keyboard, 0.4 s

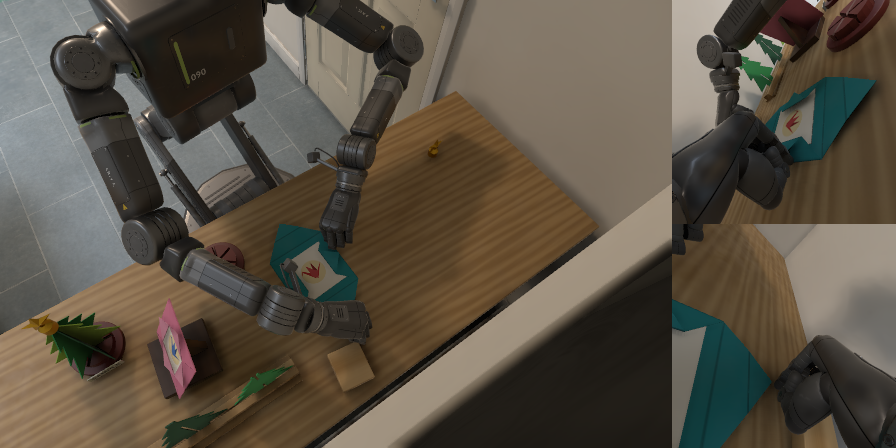R 61 915 224, 22 97 -12, 96 -19 19, 0, tips 21 44 80, 17 48 125, 6 44 74, -10 40 66, -22 38 60. L 20 914 421, 8 93 -36, 44 29 85, 0, tips 21 -44 80, 17 -48 124, 6 -44 74, -10 -40 66, -22 -38 59. Camera 928, 2 89 46, 100 -2 0

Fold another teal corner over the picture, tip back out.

R> a21 r7 w31 L> index 1 6 -2
